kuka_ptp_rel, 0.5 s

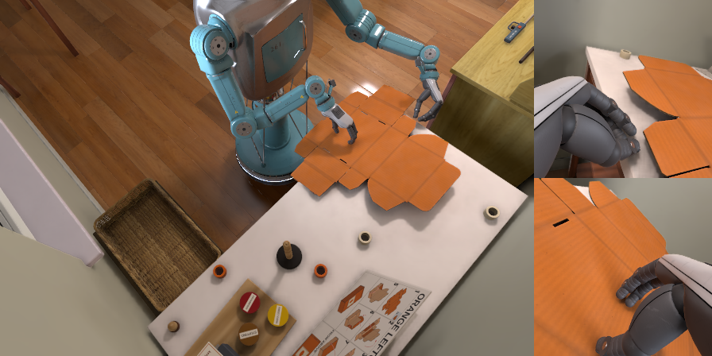R joints 29 11 -58 110 -18 -88 57, 453 -28 817, 19 -3 -98, 98 0 19, 54, tips 15 13 124, 22 82 126, 4 81 126. L joints 36 14 6 59 71 -63 -8, 607 207 826, 1 -85 -53, -100 0 0, 4, tips 15 -38 124, 21 -57 125, 4 -57 125. Torso joints 293. Base. Camera 863 -659 2021, -37 23 -90, 70 71 -11

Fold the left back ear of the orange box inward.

R: PTP_REL {A1 -2.24, A2 1.62, A3 -3.09, A4 0.57, A5 -8.75, A6 4.10, A7 4.27}
R: GRIP(55.9)
R: SET_index({index_x -1.0, index_y -0.3, index_z 0.0})
R: SET_middle({middle_x 0.1, middle_y 0.7, middle_z -0.4})
L: PTP_REL {A1 -1.12, A2 -2.12, A3 -1.39, A4 2.70, A5 -2.08, A6 1.79, A7 2.43}
L: GRIP(4.2)
